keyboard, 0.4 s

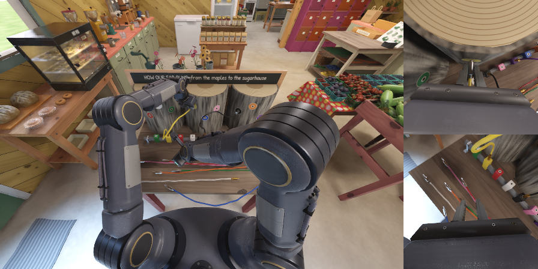R -110 570 348, -40 81 42, 60 -12 79, 23. L -63 513 647, 25 87 42, 86 0 -51, 14. Base. Head 0 50. Camera 772, 0 77 64, 100 0 0

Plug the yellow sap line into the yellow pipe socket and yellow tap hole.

R> a1 r1 s1 L> d11 r3 w12 i2 l1 x13 B -1 0 0.1
